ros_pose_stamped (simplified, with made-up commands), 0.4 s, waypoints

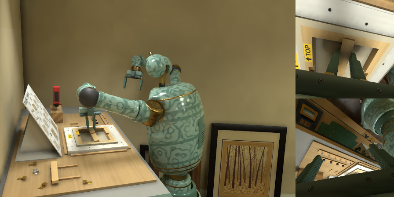R 451 -332 1082, 0 39 -92, -100 0 0, 110. L 461 209 936, -15 5 -99, -77 -64 8, 23. Base. Camera -301 1479 1450, 32 -92 -22, -94 -34 5
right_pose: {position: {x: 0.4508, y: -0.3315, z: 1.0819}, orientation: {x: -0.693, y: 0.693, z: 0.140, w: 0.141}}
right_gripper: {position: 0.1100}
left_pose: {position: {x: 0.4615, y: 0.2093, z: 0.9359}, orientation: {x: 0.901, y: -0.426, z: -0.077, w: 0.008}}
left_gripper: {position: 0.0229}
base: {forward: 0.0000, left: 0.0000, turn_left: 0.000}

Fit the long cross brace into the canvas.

right_pose: {position: {x: 0.4508, y: -0.3318, z: 1.0819}, orientation: {x: -0.693, y: 0.693, z: 0.141, w: 0.141}}
left_pose: {position: {x: 0.4593, y: 0.2085, z: 0.9297}, orientation: {x: 0.905, y: -0.421, z: -0.057, w: -0.022}}
left_gripper: {position: 0.0005}
base: {forward: 0.0001, left: 0.0000, turn_left: -0.001}
